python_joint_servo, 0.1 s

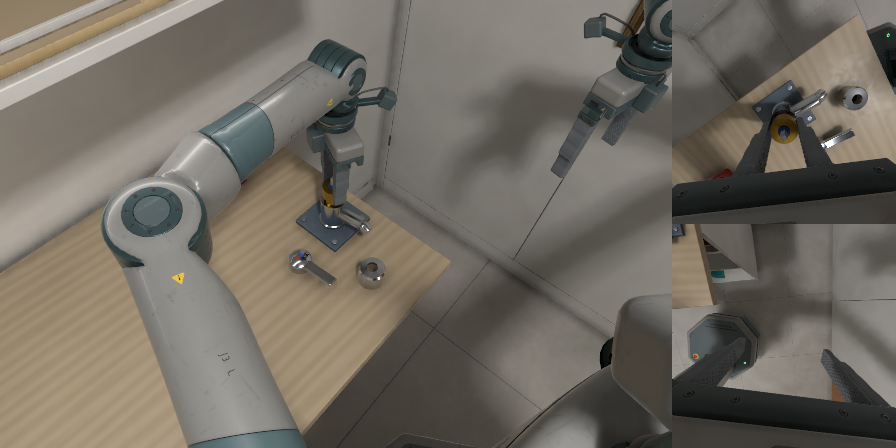R joints 8 111 9 125 -64 92 -145, 376 -471 203, 0 0 -100, 0 -100 0, 128. L joints 100 0 -92 74 -80 90 -28, 620 -113 104, 0 -1 -100, -98 21 0, 41. Torso joints 587. Base. Camera 155 218 771, 48 -35 -81, -57 -82 2
right.servo_j([0.138, 1.929, 0.156, 2.178, -1.110, 1.601, -2.525])
right.gripper.move(0.128)
left.servo_j([1.743, 0.003, -1.603, 1.300, -1.399, 1.577, -0.487])
left.gripper.move(0.041)
torso.move(0.587)
base.move(0.000, 0.000, 0.000)

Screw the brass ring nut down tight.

right.servo_j([0.136, 1.930, 0.157, 2.178, -1.110, 1.600, -2.525])
left.servo_j([1.725, 0.003, -1.575, 1.298, -1.424, 1.609, -1.088])
left.gripper.move(0.031)
